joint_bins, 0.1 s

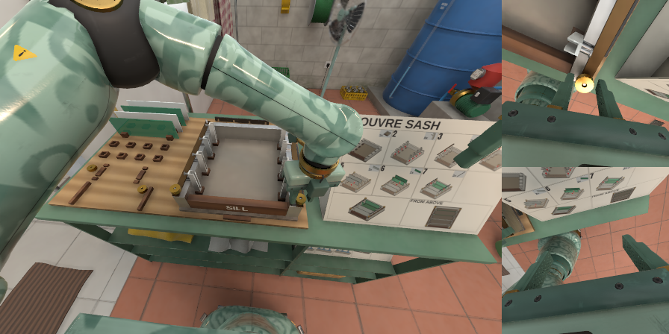R joints 158 73 -118 117 164 -134 94, 401 -364 1058, -1 -1 -100, -1 -100 1, 110. L joints 127 -10 -116 90 137 -73 120, 423 -100 870, -1 -1 -100, 20 -98 1, 35. Torso joints 215. Base. Head 5 50. Camera 198 7 1244, 64 6 -77, 9 -100 0

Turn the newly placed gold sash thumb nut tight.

128 128 128 128 128 128 128 255 128 128 128 129 127 129 131 82 128 128 128 128 128 128
